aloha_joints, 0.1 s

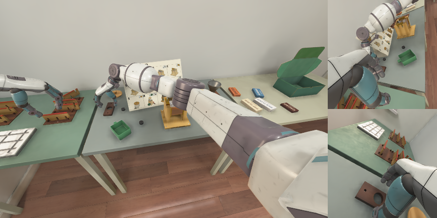R joints 101 19 -72 50 96 -60 -45, 955 -41 42, 1 2 -100, 42 91 2, 75, tips 22 10 153, 30 105 155, 6 106 154. L joints 119 49 -88 89 112 -63 -36, 791 182 224, 0 0 -100, -33 95 0, 48, tips 21 -24 153, 30 -92 155, 6 -92 154. Torso joints 432. Base. Head -30 41. Camera 210 -43 565, 65 -38 -66, -51 -86 0
[2.084, 0.862, -1.528, 1.553, 1.950, -1.093, -0.623, 0.40, 0.021, -0.024, 0.153, 0.030, -0.092, 0.155, 0.006, -0.092, 0.154, 1.758, 0.336, -1.248, 0.868, 1.669, -1.040, -0.781, 0.63, 0.022, 0.010, 0.153, 0.030, 0.105, 0.155, 0.006, 0.106, 0.154, 0.432, 0.000, 0.000, 0.000, -0.531, 0.722]

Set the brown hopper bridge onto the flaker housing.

[2.084, 0.862, -1.528, 1.552, 1.950, -1.093, -0.623, 0.40, 0.021, -0.024, 0.153, 0.030, -0.092, 0.155, 0.006, -0.091, 0.154, 1.741, 0.332, -1.246, 0.860, 1.659, -1.023, -0.784, 0.56, 0.022, 0.015, 0.153, 0.030, 0.100, 0.155, 0.006, 0.101, 0.154, 0.432, 0.000, 0.000, 0.000, -0.531, 0.722]
